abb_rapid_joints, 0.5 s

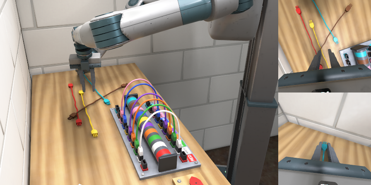R joints 70 5 -120 51 41 -76 -54, 801 -220 23, 49 -62 -62, -78 -62 0, 23. L joints 79 31 -101 90 82 -67 -15, 639 137 107, 2 -13 -99, -97 -24 1, 32. Torso joints 889. Base. Camera 229 1283 710, 14 -88 -46, -99 -15 -1
T_ROB_R: MoveAbsJ [70.5,5.0,-120.0,50.6,41.4,-75.7,-54.3], vmax, fine, tool0;
T_ROB_R: g_MoveTo 22.9;
T_ROB_L: MoveAbsJ [79.0,31.3,-100.5,90.4,82.5,-66.9,-15.3], vmax, fine, tool0;
T_ROB_L: g_MoveTo 31.9;
Set_torso [888.6];
Set_base [0.0,0.0,0.0];

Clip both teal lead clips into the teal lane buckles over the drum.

T_ROB_R: MoveAbsJ [74.5,14.4,-103.2,49.3,71.7,-67.5,-84.6], vmax, fine, tool0;
T_ROB_R: g_MoveTo 0.0;
T_ROB_L: MoveAbsJ [79.3,5.9,-108.8,68.4,90.4,-94.3,7.7], vmax, fine, tool0;
Set_torso [889.5];
Set_base [-0.1,0.1,0.0];
